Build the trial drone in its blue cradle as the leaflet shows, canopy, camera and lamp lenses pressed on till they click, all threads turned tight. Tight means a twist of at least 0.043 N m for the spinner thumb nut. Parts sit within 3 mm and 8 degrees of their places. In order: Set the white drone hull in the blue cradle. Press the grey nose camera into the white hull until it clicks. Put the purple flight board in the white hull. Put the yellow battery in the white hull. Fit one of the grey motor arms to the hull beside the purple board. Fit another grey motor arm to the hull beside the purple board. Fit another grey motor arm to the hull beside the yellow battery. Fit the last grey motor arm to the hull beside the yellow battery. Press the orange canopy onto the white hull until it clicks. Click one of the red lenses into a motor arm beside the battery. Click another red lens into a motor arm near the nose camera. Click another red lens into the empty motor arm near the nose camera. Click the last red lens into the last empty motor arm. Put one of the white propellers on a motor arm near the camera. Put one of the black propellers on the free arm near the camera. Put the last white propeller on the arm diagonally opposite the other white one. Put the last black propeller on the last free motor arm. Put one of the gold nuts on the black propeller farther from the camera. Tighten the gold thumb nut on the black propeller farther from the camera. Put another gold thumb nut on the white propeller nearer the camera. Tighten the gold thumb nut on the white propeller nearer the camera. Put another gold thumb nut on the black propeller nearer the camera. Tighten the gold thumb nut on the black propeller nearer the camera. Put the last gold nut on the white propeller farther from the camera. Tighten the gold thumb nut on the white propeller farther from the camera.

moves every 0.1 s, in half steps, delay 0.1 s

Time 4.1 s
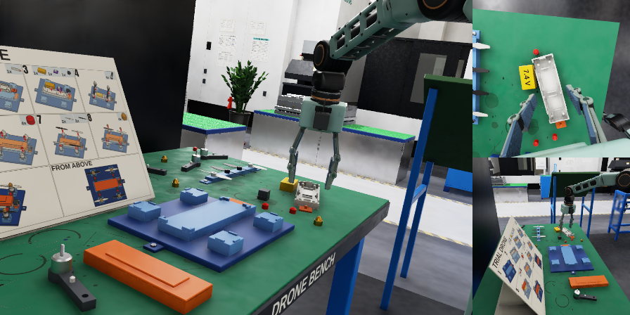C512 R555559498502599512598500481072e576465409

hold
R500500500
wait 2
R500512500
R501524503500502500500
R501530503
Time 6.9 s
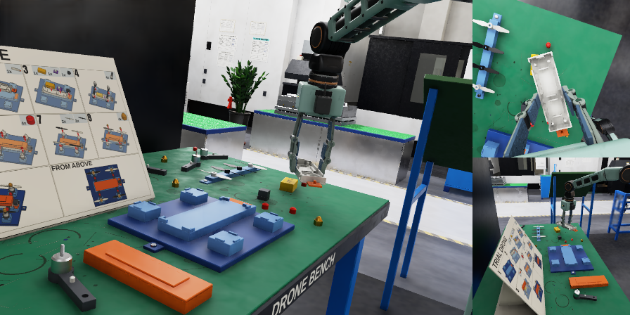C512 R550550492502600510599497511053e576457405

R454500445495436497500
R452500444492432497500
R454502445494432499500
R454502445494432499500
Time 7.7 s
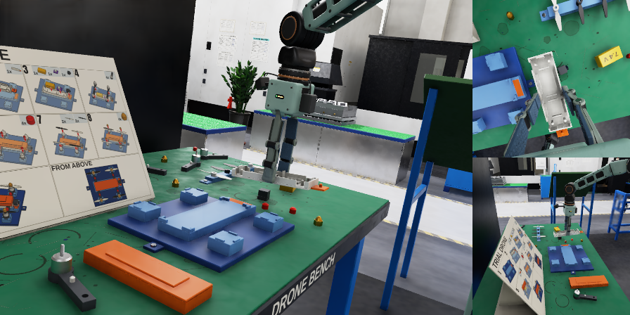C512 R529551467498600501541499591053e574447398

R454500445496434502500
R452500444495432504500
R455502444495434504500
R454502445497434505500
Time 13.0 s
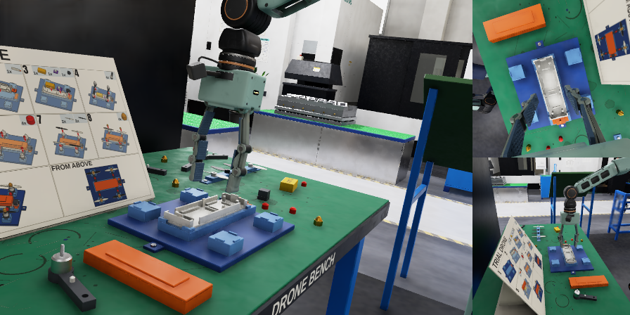C512 R501549434494599491416500554066e572445396

B507492505
B509490506
B510489507
B511487508
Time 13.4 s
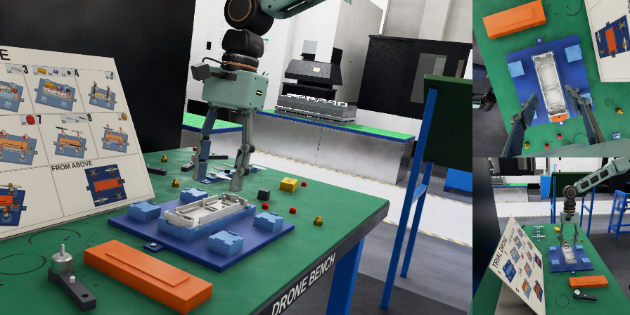C512 R502549437494599491415500552066e574445400

B513485509
B515483509
B516482510
B518480512
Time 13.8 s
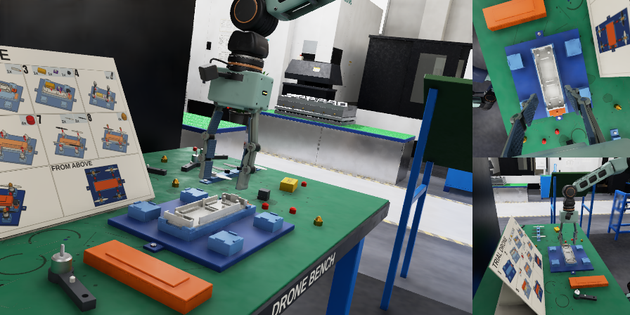C512 R505549441495599491413500550066e578445406

B520478514
B521476514
B522475514
B523474515
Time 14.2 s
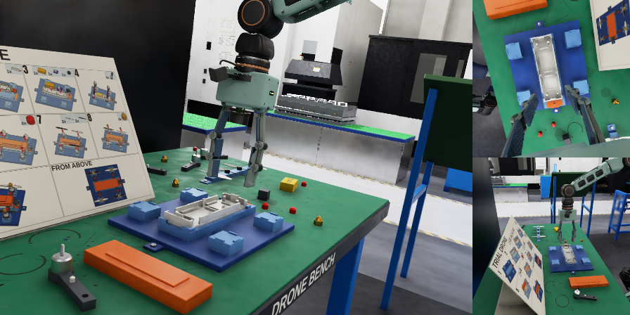C512 R509549448495599491411500546066e583445416

B525472517
B526470518
B527470518
B529468519
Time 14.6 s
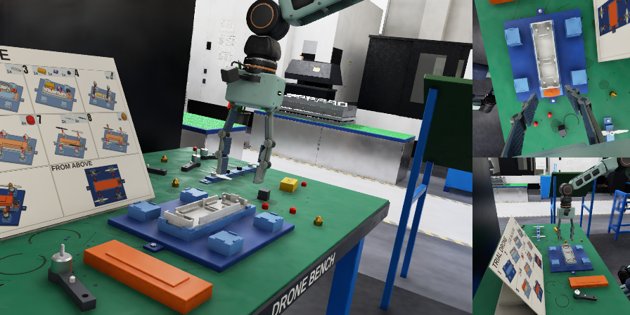C512 R513549456496599490409500541066e589445428

B529467519
B530466520
B531465521
B532465521
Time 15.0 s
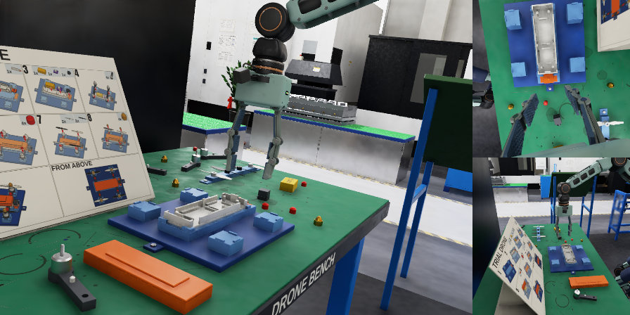C512 R517549465496599490407500535066e595445443

B533464521
B534463522
B534463522
B534462523
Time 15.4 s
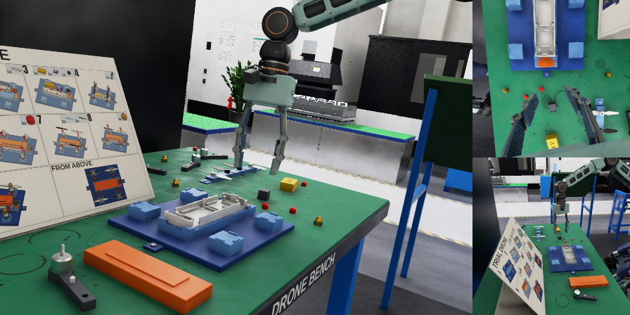C512 R521549477497599490404500529066e600445459

B535461523
B535461523
B535461523
B535460524
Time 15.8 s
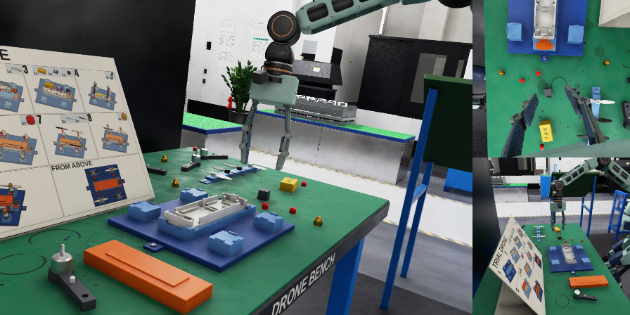C512 R525549488498599490403500522066e605445476

B536460524
B536461523
B535461523
B535461523
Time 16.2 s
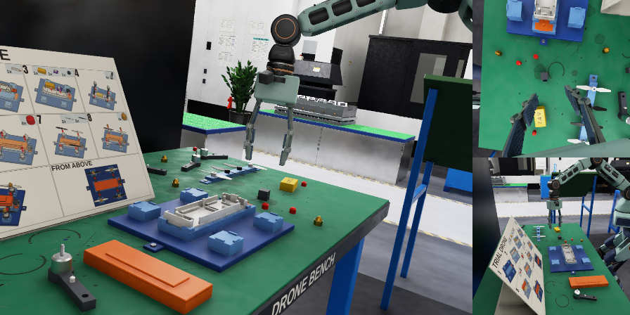C512 R527549501498599490401500515066e608445495

B535461523
B534463522
B534463522
B533463522
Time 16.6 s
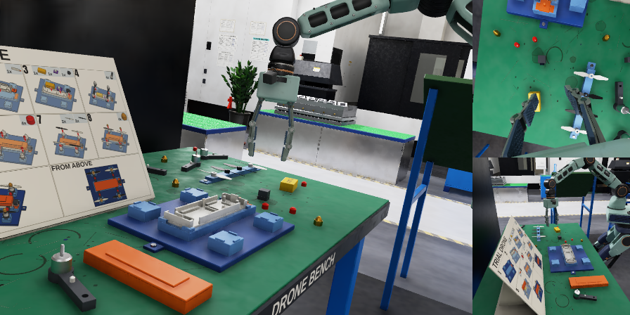C512 R529549513499599490400500508066e610445512

B533463522
B532464522
B532465521
B530466520
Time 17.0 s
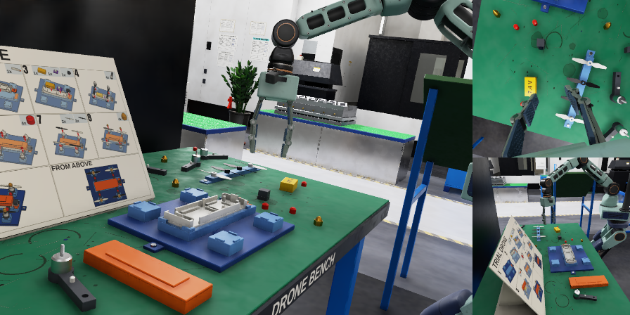C512 R530549524500599489400500501066e611445529

B529467519
B528468519
B527470518
B527471517
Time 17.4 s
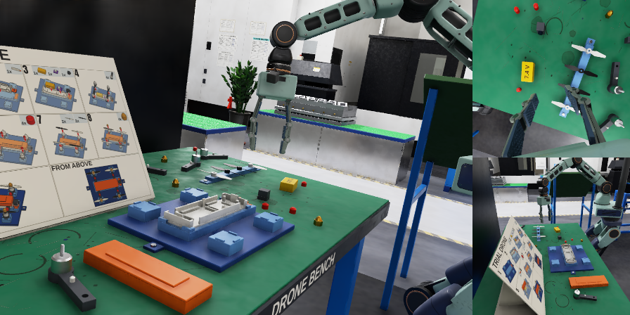C512 R530549534500599489400500496066e610445544

B525472516
B523473516
B522475515
B521477514
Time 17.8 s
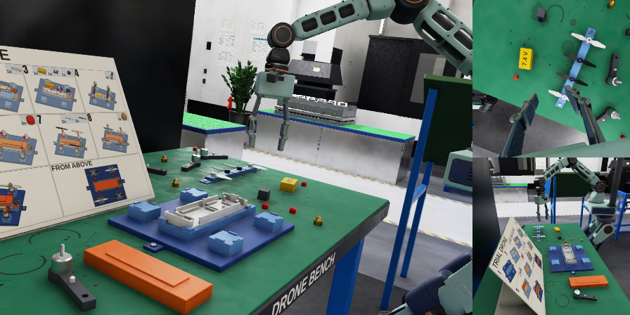C512 R530549543501599489400500491066e609445557

B520478513
B518479512
B517481511
B515483510
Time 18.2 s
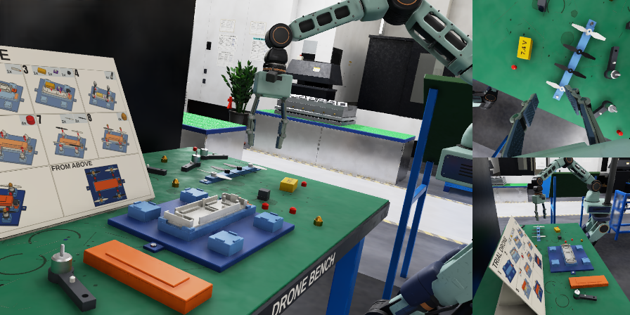C512 R529549550501599489401500487066e608445566

B514484509
B512486508
B510488507
B509490506
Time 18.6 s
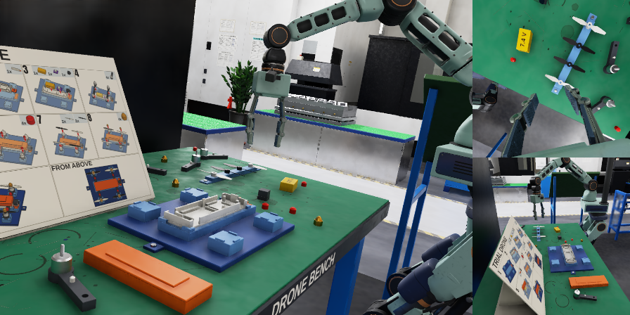C512 R528549554502599490401500484066e607445573

B507492505
B505494504
B504496503
hold
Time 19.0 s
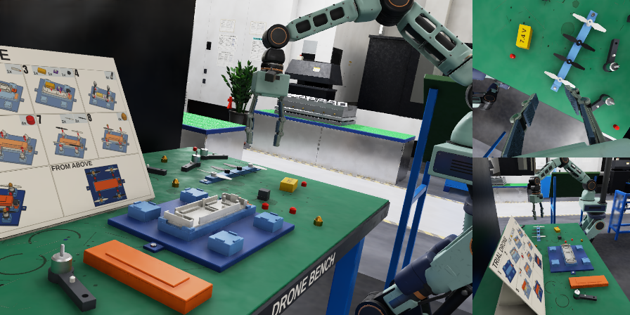C512 R528549556502599490401500483066e607445576

B501499501
B502497505
B504495511
B507492517
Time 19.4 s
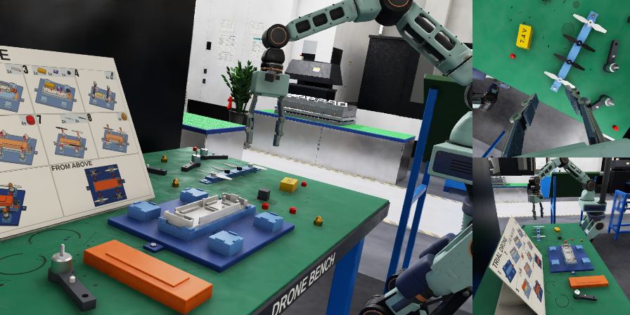C512 R528549555502599490402500481066e606445576

B510489523
B512486529
B514484534
B516481539
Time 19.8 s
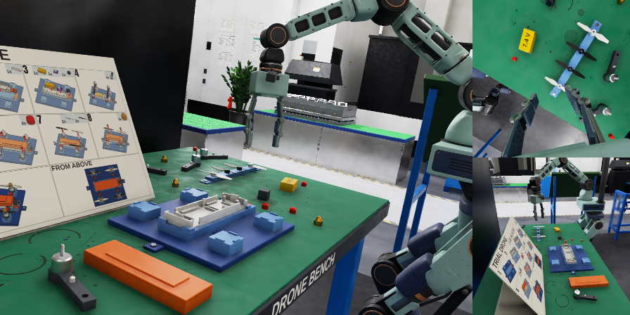C512 R527549549503599490404500473066e603445577

B519479545
B521477550
B523475554
B525473559
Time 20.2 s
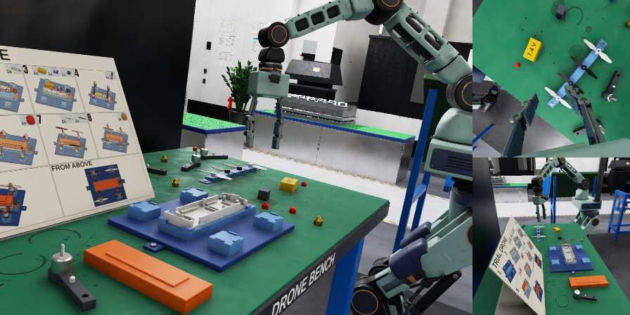C512 R527549540504599490409500459066e598445578

B526472563
B528470566
B530468569
B532467573
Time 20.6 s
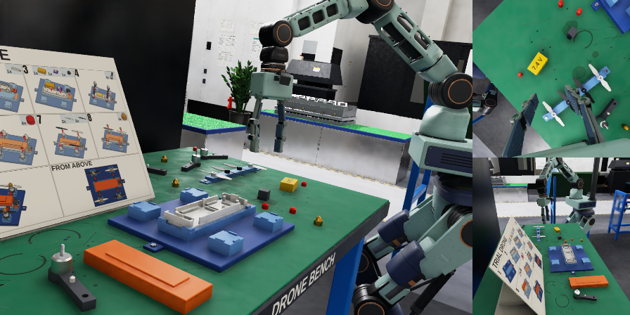C512 R529549526506599492419500441066e591445579

B532467574
B533465578
B534464580
B535464581
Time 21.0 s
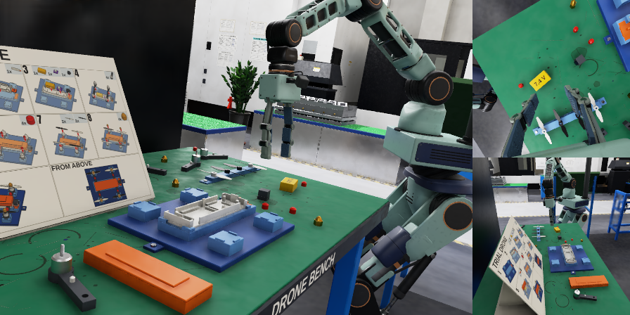C512 R535549512508599493435500424066e583445578

B534464580
B535464581
B535464581
B535464580
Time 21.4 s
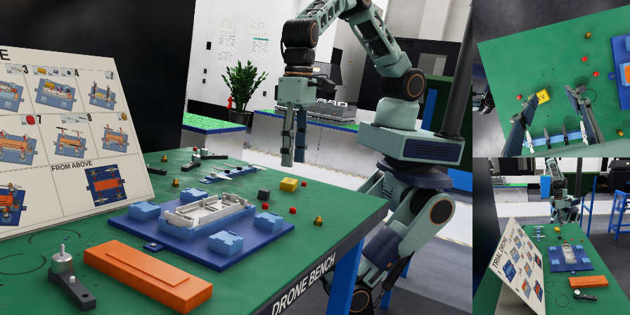C512 R545549499509599495456500410066e575445574

B533464578
B533465578
B533466577
B532467574
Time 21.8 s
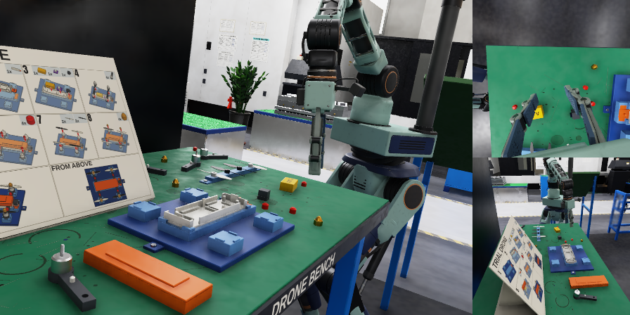C512 R557549489510599498479500402066e568445569

B530468571
B528469567
B527470564
B526472560
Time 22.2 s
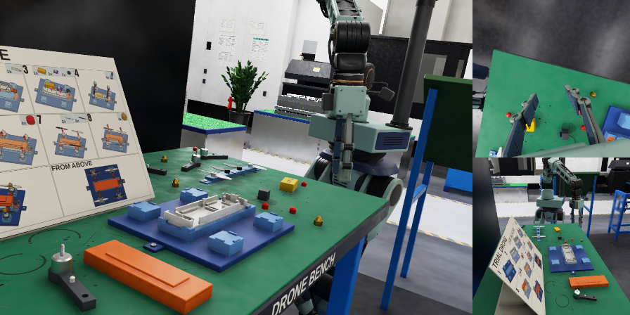C512 R569549483510599500500500400066e563445563

B524474557
B521477551
B519479547
B517481542
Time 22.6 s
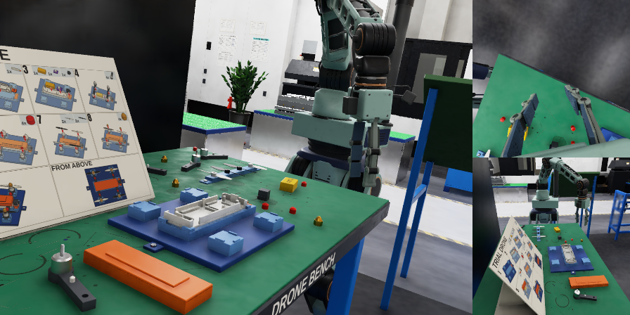C512 R579549480510599502516500401066e560445558

B515483536
B513486530
B510488525
B507491519
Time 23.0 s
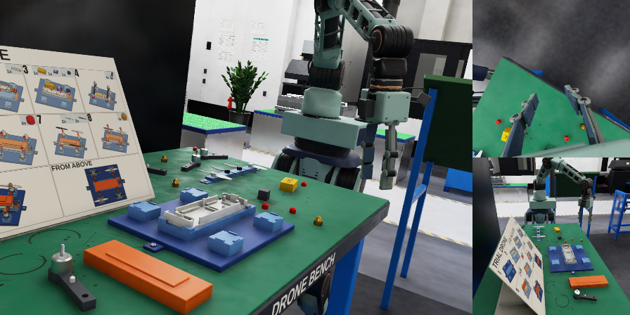C512 R585549479510599503526500403066e559445555

B505493513
B503496507
hold
hold
